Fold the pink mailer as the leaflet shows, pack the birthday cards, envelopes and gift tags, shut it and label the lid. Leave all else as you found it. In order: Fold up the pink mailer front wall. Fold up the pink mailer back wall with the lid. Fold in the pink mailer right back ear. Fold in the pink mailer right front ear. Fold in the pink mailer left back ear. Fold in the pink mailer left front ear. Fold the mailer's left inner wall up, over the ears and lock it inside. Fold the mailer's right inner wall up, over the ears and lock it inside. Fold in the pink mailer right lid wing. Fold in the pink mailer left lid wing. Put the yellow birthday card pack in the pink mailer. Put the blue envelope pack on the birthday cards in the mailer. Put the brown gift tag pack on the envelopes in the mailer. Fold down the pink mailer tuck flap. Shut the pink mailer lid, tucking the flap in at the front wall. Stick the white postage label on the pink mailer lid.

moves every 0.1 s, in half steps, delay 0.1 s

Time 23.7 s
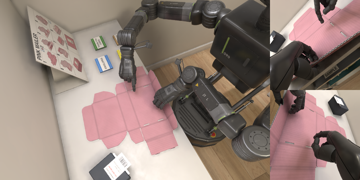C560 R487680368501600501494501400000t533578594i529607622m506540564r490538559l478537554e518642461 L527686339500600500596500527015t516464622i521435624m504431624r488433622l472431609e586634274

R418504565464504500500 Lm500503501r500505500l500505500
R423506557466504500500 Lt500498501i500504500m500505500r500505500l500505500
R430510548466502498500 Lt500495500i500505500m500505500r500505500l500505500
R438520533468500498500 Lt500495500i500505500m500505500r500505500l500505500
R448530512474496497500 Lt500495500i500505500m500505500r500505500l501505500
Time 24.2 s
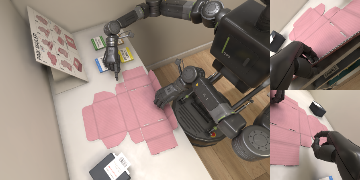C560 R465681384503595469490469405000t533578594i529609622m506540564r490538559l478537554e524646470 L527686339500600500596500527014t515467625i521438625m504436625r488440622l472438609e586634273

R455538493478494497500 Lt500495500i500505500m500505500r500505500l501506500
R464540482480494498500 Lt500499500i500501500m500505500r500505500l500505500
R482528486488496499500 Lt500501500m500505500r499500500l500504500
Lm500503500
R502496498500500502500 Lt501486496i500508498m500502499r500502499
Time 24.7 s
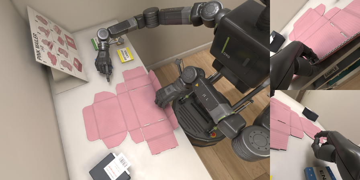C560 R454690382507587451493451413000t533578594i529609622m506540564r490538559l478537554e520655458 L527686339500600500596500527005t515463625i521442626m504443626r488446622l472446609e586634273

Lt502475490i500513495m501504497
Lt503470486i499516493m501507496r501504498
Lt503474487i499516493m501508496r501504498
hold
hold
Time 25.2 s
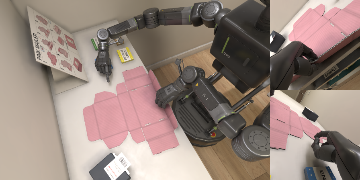C560 R454690382506587451493451413000t533578594i529609622m506540564r490538559l478537554e520655458 L527686339500600500596500527000t516458623i521445625m504445625r488446621l472447609e586634273

hold
L511476493507502509500
R504498500 L520454488514504520500
L522444484515504524500
L522444486518502522500e545492461
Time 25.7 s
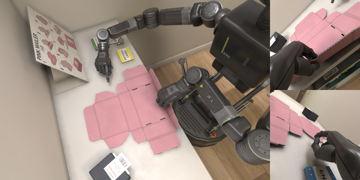C560 R454690382506587451493451413000t533578594i529609622m506540564r490538559l478537554e520655458 L528681338493600505597506525000t516457623i523444625m505445625r488447621l472447609e590633269

L522444488518504522500
L522444488518504522500t502476489i497517493
L522446486518504522500
L520448488516504522500
L515468494511502513500
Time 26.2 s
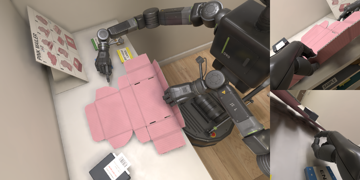C560 R454690382506587451493451413000t533578594i529609622m506540564r490538559l478537554e520656458 L533667335473594521595521524000t516456623i520444626m505445625r488447621l472447609e603633259

Lt502478489i500519492r500502499
L502498500
hold
R503496494
R506500468494498501500 Ll501501499
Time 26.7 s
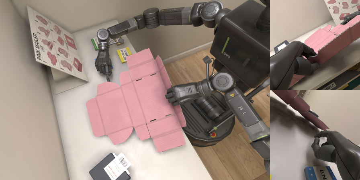C560 R454690382506587451493451413000t533578594i529609622m506540564r490538559l478537554e520656458 L534663335468592525594526524000t518457623i525445626m505446625r488447621l472447609e607633257

R509504441488496501500
R510508429486494500500e488518452
R509506427486494500500 Lt499476488i494518491m500506497
R509504427486494500500
R511506427486494500500
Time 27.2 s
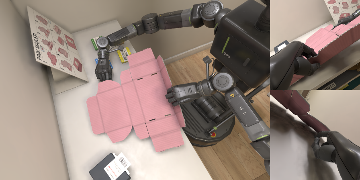C560 R456692368508582443497443418000t533578594i529609622m506540564r490538559l478537554e518659449 L534663334468592525594526524000t518457623i525445626m505446625r488447621l473447609e607633257

R509506427486494502500
R508502430486496502500 L502502500500500500500l502501500
R506488452484498500500 L498520502493498487500
R503472476482500500500 L494540503487496474500e459482523
R501464490480502502500 L489548507484496468500t500477489l499500500
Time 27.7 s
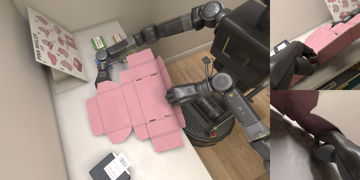C560 R457692350511573433501433426000t533578594i529609622m506540564r490538559l478537554e516664434 L534665334472593523594523524000t517457623i524445625m505446625r488447621l474448609e606633258

R503460492479502504500 L487554505482498466500
R503458492481506504500 L484556500486500464500
R505460493481508506500i500501500 L480556496490500465500
R505464495483510508500 L479552493494500463500
R507468495485508506500e513524506 L480544496498502464500
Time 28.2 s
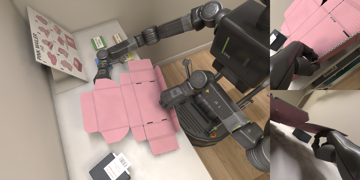C560 R457683347506561421501421439000t533578594i529609622m506540564r490538559l478537554e518668436 L531680335502599510597496524000t516459624i523446625m505445625r487446621l473448609e594631266

R506476499490504503500i500501499e512520497 L483528494504502464500t501474488m500506497r501504498
R508484499494500501500e509514495 L487514492510500465500
R508488499496500502500 L487512490514500465500
R510490499496498500500 L487514490516500466500t501473487m500504498r500501500
R512488501496496500500i501500500 L489516491516498466500
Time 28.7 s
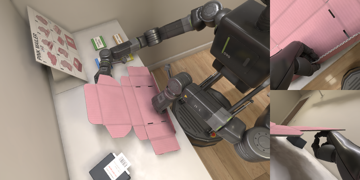C560 R458677347501553415501415447000t533578594i529610621m506540564r490538559l478537554e521672437 L526686334536592515590461521000t517460624i523447624m504448624r488448620l473448609e586633274

R516486504496492500500 L489518491514498467500m500501499
R531484510494484499500 L493516491511498475500
R547482514496474500500 Lt502471486i497511495m500502499r500501500
R557486515502468502500 L503510494500500502500
R559488515508468503500 L506508497495500511500
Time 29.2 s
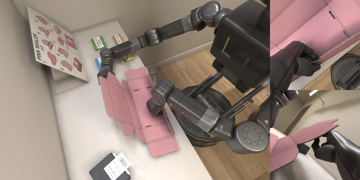C560 R465674348511550414507413450000t533578594i529610621m506540564r490538559l478537554e521672438 L525687333554581523580442517000t516460624i523448624m504449623r488448620l473448609e582635278

R555496515514476504500 L508506497489498521500i498512494m500504498e516490480
R549502510517484506500 L512504499487498529500
R545506507521490509500 L516504500486500533500
R542508505523496509500 L516504500484500534500t502474488i499514494m501506497r500503499l500501500
R538508502523500509500i500499500e501480540 L516504500484498536500
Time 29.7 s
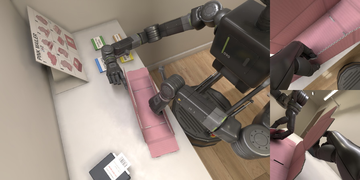C560 R479675352525563426521422441000t532578593i529610621m506540564r490538559l478537554e522669446 L526686334534593515591464521000t516459624i521446624m504447624r488447621l473447609e587632273

R536512498525502509500t501500502 L516506502484498536500
R535514492529506509500 L516506502484498536500r501504498
R534516488531510510500t501499502 L514508502484498534500
R532516488531514510500 L514510500484498534500
R530516487531514510500 L514510500486500531500
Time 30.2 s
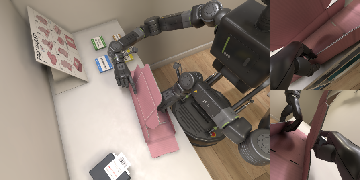C560 R488679352516581444522442422000t532579595i529609621m506540564r490538559l478537554e521663454 L527686334502600501597497525000t516459624i521447625m505447624r488447621l472447609e590632270

R526514487531516508500 L510510499489500525500e500506500
R520512486531518508500 L508510499492498519500
R518510488531518508500 L506510499492498515500
R515508490529516508500 L506510499495498511500
R509504493520512504500t501499500 L504508498497498508500
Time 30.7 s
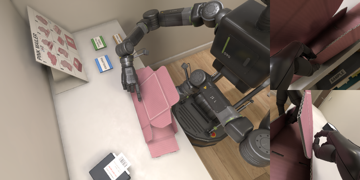C560 R492683350505594466513466407000t533578595i529609621m506540564r490538559l478537554e519657456 L529686335484598493596517524000t516459624i521447625m505446624r488447621l472447609e590633270

hold
hold
L500508496
R498498502 Lt502475489m500507496
R480494516498498500500 L498508496503500492500
